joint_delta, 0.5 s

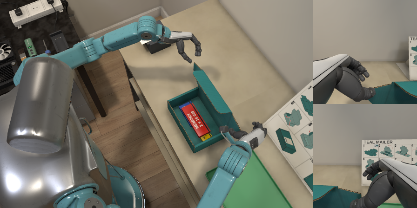R joints 52 33 -27 97 46 -67 61, 633 -176 221, 18 65 -74, 96 -27 0, 69, tips 15 5 125, 21 89 126, 4 89 125. L joints 52 33 -28 98 45 -67 63, 633 169 221, 18 -65 -74, -96 -28 0, 29, tips 16 -25 125, 21 -69 125, 4 -69 125. Torso joints 281. Base. Camera 232 -436 1209, 16 43 -89, 89 -44 -6

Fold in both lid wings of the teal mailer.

R499501501499502501498490t500505500i500497500m500493500 L489490494505472505518488t499493500i500507501m500507501 B500500500
